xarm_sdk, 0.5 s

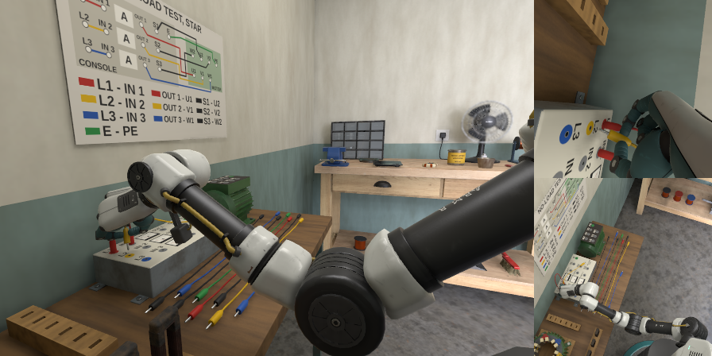R 739 -240 103, 58 -49 -65, 64 77 -1, 0, tips 19 36 106, 20 56 108, 7 45 62, -10 44 56, -22 42 51. Base. Camera 258 130 306, 39 -91 -17, -92 -39 -2
arm.set_servo_cartesian([739.4, -240.4, 102.9, -179.5, 49.1, 140.6])
arm.set_gripper_position(0)
arm.move_thumb(18.7, 35.6, 105.8)
arm.move_index(20.1, 56.1, 107.6)
arm.move_middle(6.7, 44.9, 62.1)
arm.move_ring(-9.8, 43.6, 56.0)
arm.move_little(-21.7, 42.0, 50.8)
base.move(0.0, 0.0, 0.0)

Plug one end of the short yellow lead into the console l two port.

arm.set_servo_cartesian([743.2, -245.5, 90.6, -180.5, 48.2, 139.8])
arm.move_thumb(20.1, 44.0, 101.9)
arm.move_index(20.5, 47.5, 102.2)
arm.move_middle(6.8, 44.2, 62.7)
arm.move_ring(-9.9, 43.1, 55.6)
arm.move_little(-22.1, 41.9, 51.3)
